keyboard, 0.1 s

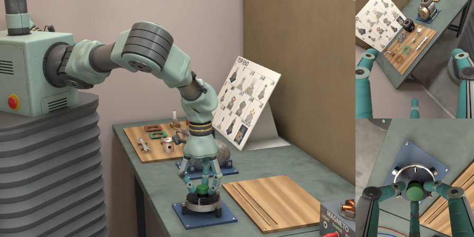R 43 589 1388, 1 100 0, 96 -1 28, 40, tips 0 -28 147, 24 14 146, -25 14 147. L -411 361 2030, 73 66 -16, -21 0 -98, 142, tips 0 82 147, 71 -41 147, -71 -41 147. Base. Camera 669, -1 28 96, 100 4 0

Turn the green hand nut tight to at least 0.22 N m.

-
